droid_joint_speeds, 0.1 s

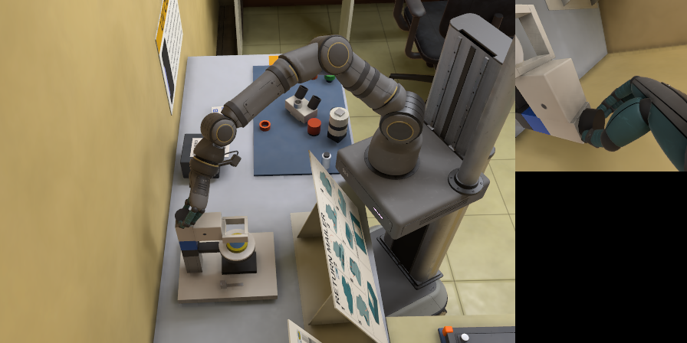R joints 43 44 55 79 -10 32 -81, 648 -4 249, 48 -22 -85, 40 92 -1, 30, tips 12 17 104, 12 59 104, 2 60 105. Torso joints 574. Base. Camera 792 702 1225, -27 -59 -76, -89 45 -3

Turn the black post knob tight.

[-0.24, -0.27, -0.35, 0.16, -0.04, -0.32, 0.58, 0.81, 0.000, 0.000, 0.000, 0.000, 0.000, 0.000, 0.000, 0.000, 0.000, 0.000, 0.000, 0.000, 0.00]
